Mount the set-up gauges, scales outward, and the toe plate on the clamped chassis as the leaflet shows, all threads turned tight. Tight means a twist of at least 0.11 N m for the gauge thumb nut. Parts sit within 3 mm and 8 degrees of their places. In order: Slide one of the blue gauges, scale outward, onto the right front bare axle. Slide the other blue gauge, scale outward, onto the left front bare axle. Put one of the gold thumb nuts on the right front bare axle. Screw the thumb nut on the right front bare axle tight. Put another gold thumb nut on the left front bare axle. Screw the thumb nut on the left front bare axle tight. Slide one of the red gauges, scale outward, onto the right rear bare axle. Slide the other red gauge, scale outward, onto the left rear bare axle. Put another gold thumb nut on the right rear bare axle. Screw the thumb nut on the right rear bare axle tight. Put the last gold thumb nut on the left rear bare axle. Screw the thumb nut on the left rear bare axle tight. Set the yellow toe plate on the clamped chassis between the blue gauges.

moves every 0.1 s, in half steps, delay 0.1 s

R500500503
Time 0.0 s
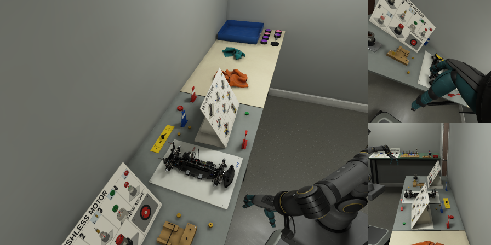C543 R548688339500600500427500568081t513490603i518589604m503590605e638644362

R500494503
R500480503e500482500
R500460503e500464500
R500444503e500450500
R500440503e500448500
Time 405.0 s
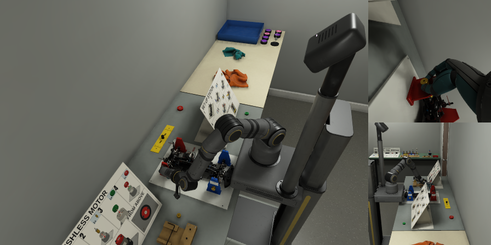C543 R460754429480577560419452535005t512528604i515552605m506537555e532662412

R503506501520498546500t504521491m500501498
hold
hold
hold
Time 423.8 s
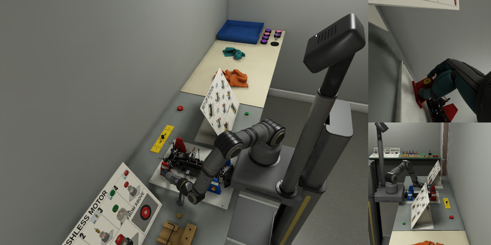C543 R461756427461562568435429527021t513516604i512563605m505537562e531674402

hold
hold
R499498503
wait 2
R498496501493500486500i500499500
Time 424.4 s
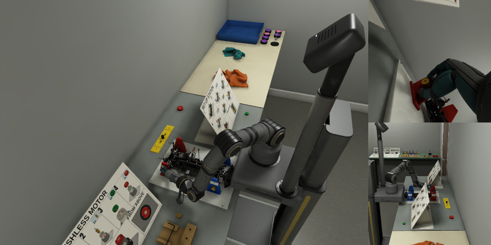C543 R460755429461562568435429527021t513516604i512563605m505537562e531673403

R496494502488500470500t501505499i501493499
R495490503479500450500t500501500i500498500
R492490502474500435500t500504500i500496500
R491490504467500421500t500512498i501489497m500500498
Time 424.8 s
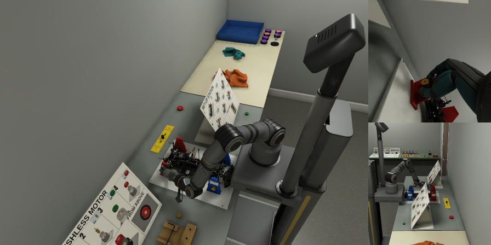C543 R460754429475574562422446533017t513519604i513559605m505537562e532664410

R488492503462500412500t500501500i500498500m500500501
R487496506459500404500t500497501i500504501m500500501
R486498509456498399500t500498501i500502501
R487502510456498403500t501510498i501490497m500500498
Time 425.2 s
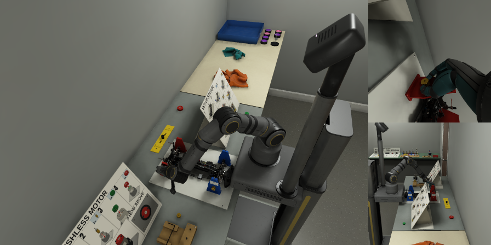C543 R460754429514587547408494540012t513522604i513557605m506537562e530659421

R491504509459498413500t502520494i503481493m500500497
R496504506468498433500t499502501i499499501m500500501
R500504504479498455500t500503499i500498500m500500501
R504500503496500491500t501512497i501489497m500500499
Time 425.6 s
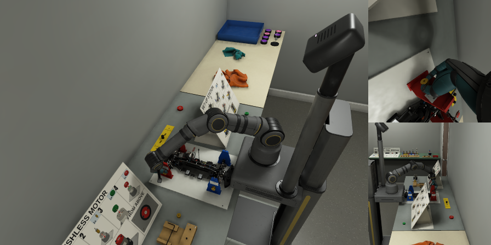C543 R459754430559576527420550533006t513526604i514553604m506537561e521673434

R507498501511500523500t502519493i503480492m500500497
R510492498529500561500
R513492494539500588500t502520493i504480492m500500497e560388436
R516494492544500607500
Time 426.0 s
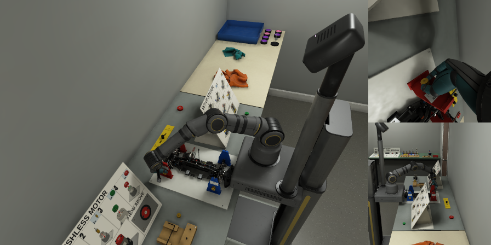C543 R459754430548582533414536537005t513527604i513552604m506537559e525664430

R515498490544498612500t502520492m500500497
R515504490542496608500
R510508498541496600500i494486494m500500498
R506508499535496588500i493486493m500500498
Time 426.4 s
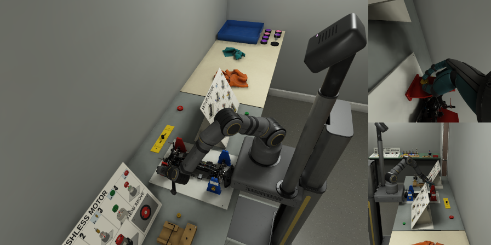C543 R460754429498584554411474538000t511530603i523548604m506537556e532659415

R504508505529498570500t504512496i495486494
R502502510513500532500t503505499i502495498m500500501
R502496513497500493500t503501500i507500500
R493494512482502458500t502500500i505501500
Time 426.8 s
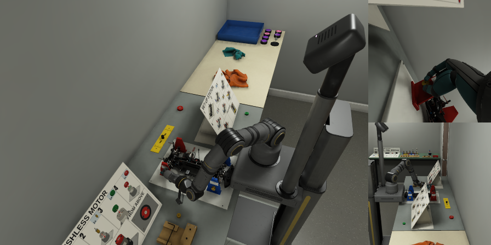C543 R460754428464566566431434528002t509528603i518549604m506537554e532671402

R489492510474502437500t501500499i503503500
R486492509468502422500t499499499i502503500
R486492507462500412500t500495500i499507501m500500502
R486494509458498403500t501494501i497510502m500500503
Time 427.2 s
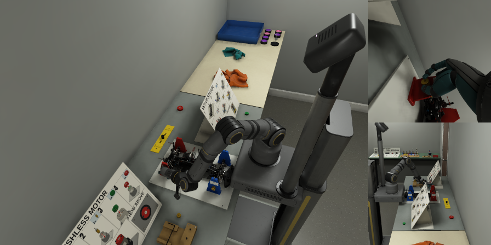C543 R460754429489582557414463537005t511526603i523550604m506537556e533661412

R485496510456498399500t502500502i492508502m500500506
R486500509456498403500t502503501i491502500
R488502508459498413500t502514497i495490497m500500501
R492504506466498432500t500503500i496499499m500500501
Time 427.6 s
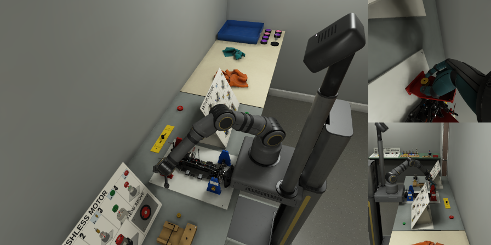C543 R459754429546582534413533537010t513525604i515558606m506537561e523668432

R496502506477500456500t500499500i498498500
R501498502496500491500t500506498i500496499
R506496499512500525500t501515495i502487496m500500498
R509492496527500562500t502522492i503481493m500500497
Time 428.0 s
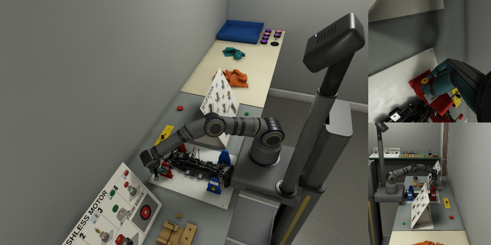C543 R459754430565572524424557532007t513526604i513555605m506537562e520677434

R511490495538500588500e562390435
R512492492543500606500i503481493m500500497
R512494492544500612500t503521492i503482493
R513500494542498608500m500500497
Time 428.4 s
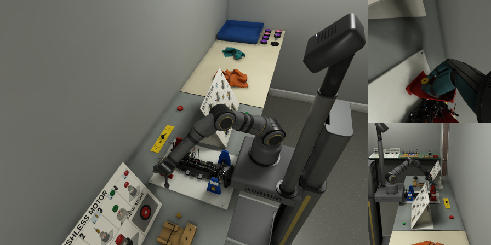C543 R460754429527587542408510539005t512528604i513553604m506537559e529660424

R511506495541498600500
R507508497535498588500
R506508499529498570500t502516494i502487496m500500498
R501504502513498532500t501506499i501496499m499500500
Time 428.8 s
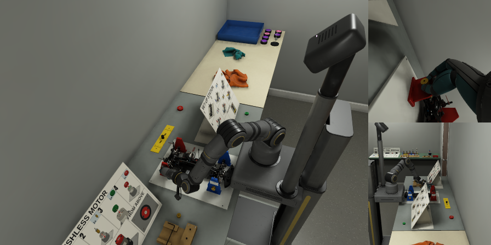C543 R460754429475574562422446533005t512528604i513552604m506537556e534665405

R497500504497500493500t501500500i500501500m500500501
R492494506482500458500t501499500i500501500
R489492505474502437500t501499500i500502500
R487492506469502420500t500498500i500502500
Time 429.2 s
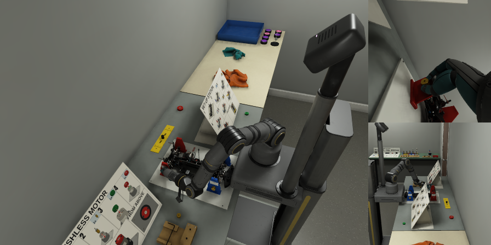C543 R460754429471572563425442531008t512526604i513554605m506537556e534667404

R487492506462500412500t500497500i500503500
R486494507459500404500t500497500i500501500
R486498507455500400500t501503500i500499501m499500506
R488502508456498403500t501505500i500498501
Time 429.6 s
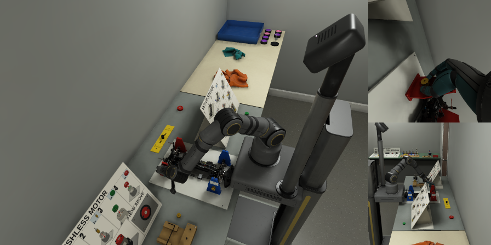C543 R460754429514587547408494539012t512522605i513557605m506537556e531659419

R491504509459498413500i500496500
R494504507468498433500t500502499i500498499
R498504505479498455500t501509497i501492497m500500499
R504500503495500489500t502517494i503484495m500500497
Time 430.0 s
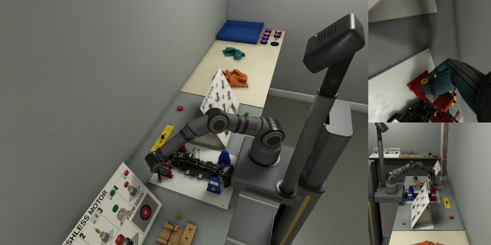C543 R459754429559576527420550534008t512526605i513554605m505537562e521672433

R507496501511500523500t502522491i503480492e515454504
R509494496529500561500t502521492m500500497
R513492494539500588500m500500497
R514494493543500606500
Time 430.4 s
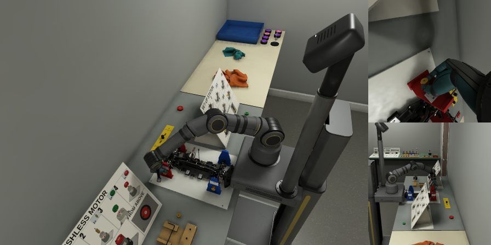C543 R459754430553579530417542536004t512528604i513552604m505537559e523669433

R514498493544498612500m500500497
R514502493542498608500
R512506497539498601500
R508510498535498588500m500500498
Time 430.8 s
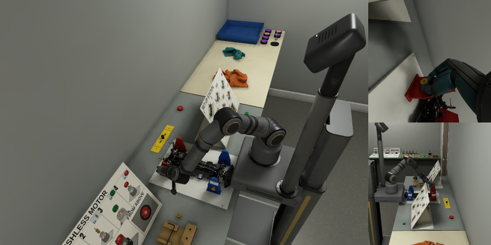C543 R460754429498584554411474538004t512527604i513552604m505537555e532659416

R507510501529498570500
R504508503520498546500
Rt504521491m500501499
hold
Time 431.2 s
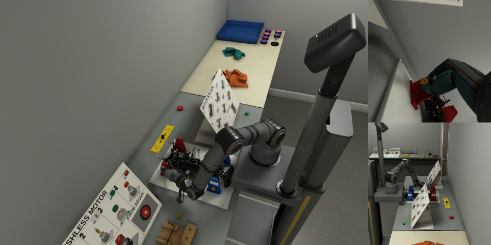C543 R461754429462564567432432528005t512527604i513552604m505537554e532671403

hold
R495500504493502486500t503516494i503486495
R494498505488502470500t501505499i501495499
R489494505480502449500t500499500i500501500
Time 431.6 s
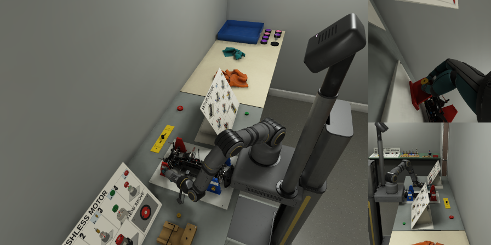C543 R461754429461563567433431527005t512527604i513552604m505538553e532672403

R487494506473502433500t500499500
R487494506467502421500t500499500i500502500
R487492506462502412500t500499500i500502500
R488494508458500403500t500497500i500504500
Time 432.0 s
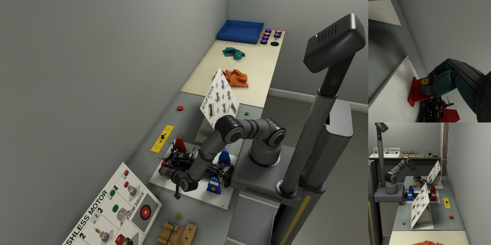C543 R460754429489582557414464536009t512524604i513554605m505538553e532661413

R486498509456500399500t501502501i500500501m500499510
R486500509456500403500t501504501i500498501
R490504507459500413500t501504500
R494504507467498431500m500500502
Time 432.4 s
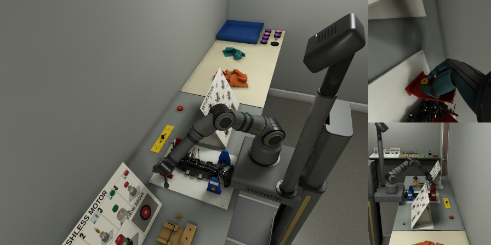C543 R459754429546582533413533537009t512525605i513555606m505536561e523668432

R499504507479498455500t501510497i501492497m500500499
R504500503496498491500t502518494i502484494m500500497
R506496499512500525500t502522491i503480492
R510492498527500562500t502522491m500500497
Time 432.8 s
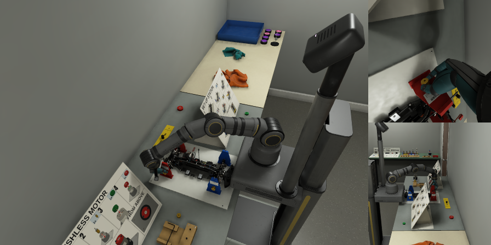C543 R459754430563573525423555532005t513527604i513553605m505537560e521674434

R513492494538500588500t502522491i504480492m500500497e559390439
R514494493543500606500e566414402
R514498491544500612500m500500497
R512504492542498608500i499480491
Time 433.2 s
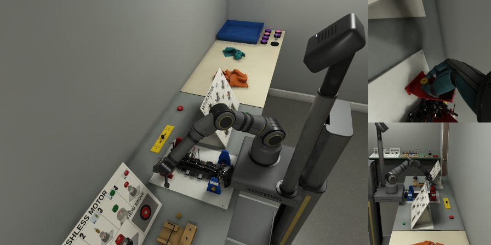C543 R460753430527587542408509539004t512528604i518553605m505537557e529660425

R511508495541496600500t504521492m500500498
R507510497534496586500i496479491m500500498
R504510503528498569500t505515495i495485493
R498506505513498532500t502505499i496495498m500500501
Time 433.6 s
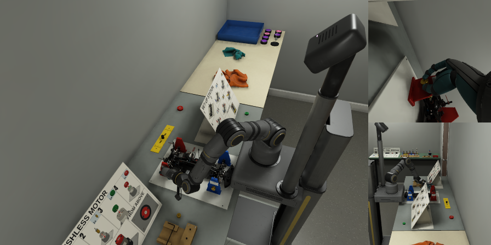C543 R461754429475574562422446533000t510530604i523548604m505537555e533665406

R494500505499500494500t501499500i500503500
R491496509484500457500t501498500i501504501
R489492510474502437500t502498500i502505501
R486492509467502421500t501498500i501505501
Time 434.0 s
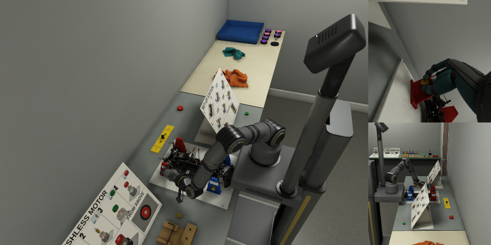C543 R460754428471572563425442531004t510527604i522549604m505537556e533667405

R486492509462500412500t502493500i499508501m500500502
R486496509458500403500t501493500i498508501
R486498509456498399500t502502500i493504500m500500506
R486500509456498403500t501506501i491495500
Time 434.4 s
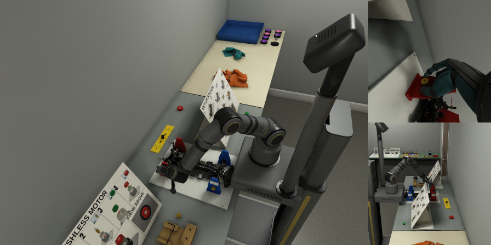C543 R460754429521587544408502540015t512520604i521559606m505537558e529660425

R490502507459498413500i494492500
R494504507468500433500t500504499i497498499
R498504505479500455500t501513496i501491497m500500499
R504500503496500491500t502520492i502483493m500500497
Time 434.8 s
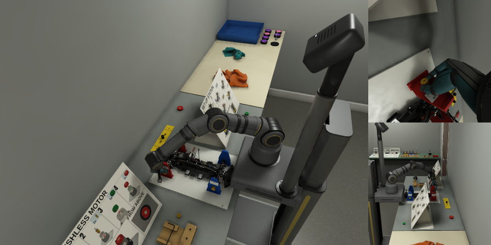C543 R459754430559576527420550534008t513526605i513555606m505537562e521672433

R506496499512500525500t502522491i503481492
R507492497527500562500i503481492m500500497
R510492493538500588500m500500497e561390433
R512492492543498606500
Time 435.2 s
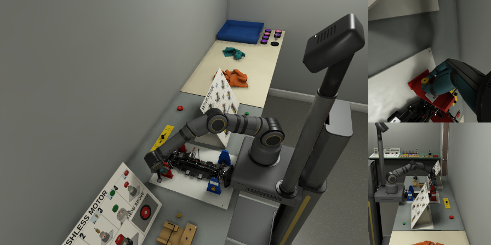C543 R459754430547582532414535537005t512528604i513553604m505537558e526663429

R512496492546498611500t503522491m500500497
R513500494544498607500
R511504495541498600500
R507506497535496588500m500500498
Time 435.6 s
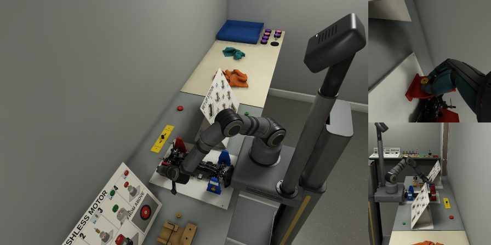C543 R460754429492582556413466537004t512528604i513553604m506537555e533662409

R504508500529496570500t502516494i502486495
R501504502514498533500t501506499i501495499m500501500
R495498503497500495500t501500500i500501500m500500501
R491492504482502458500t500499500i500501500
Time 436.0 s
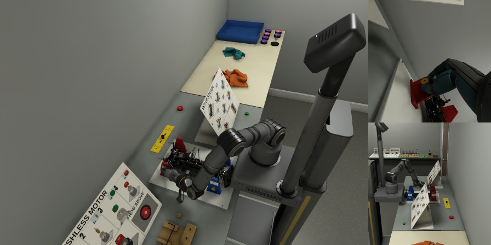C543 R461754429464566566431434529005t512528604i513553604m506537554e533671401

R487492506474502435500t501499500i500502500
R486492504469500420500t500499500i500502500
R486492504463500413500t500497500i500503500
R487492506459498404500t500497499i500501500
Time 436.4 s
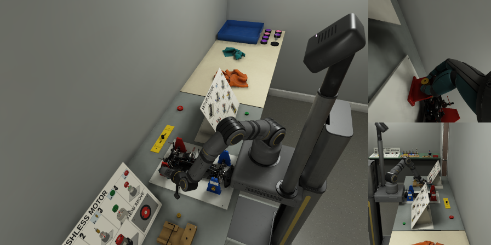C543 R460754429490582557414464537009t512524605i513556605m506537555e533661411

R486496509455498400500t501503500i500500501m500500508
R486500509456498403500i500497501
R491504509461498412500
R494504507467500431500t500499500i500495500
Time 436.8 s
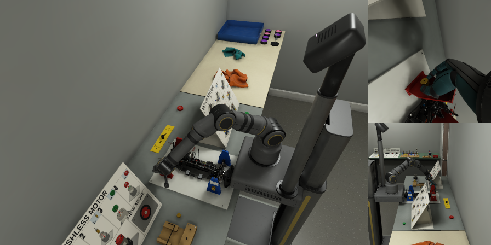C543 R459754430540584535411526538009t512525604i513557605m506536561e526663428

R498504505479500455500t501505498i501495498m499500500
R504502503496500491500t501514496i502487496m500500497
R508498498512500525500t502521492i503481492e517452503
R511492495527500562500t502522492i503480492m500500497
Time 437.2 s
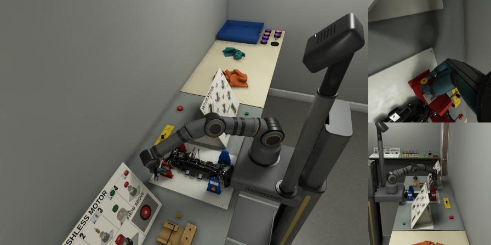C543 R459754430565572524424557532006t513526604i513553605m505537562e520677433

R513492494538500588500i504480492m500500497
R514494493545498605500
R514498491546498611500m500500497
R514504491542498608500i498480491
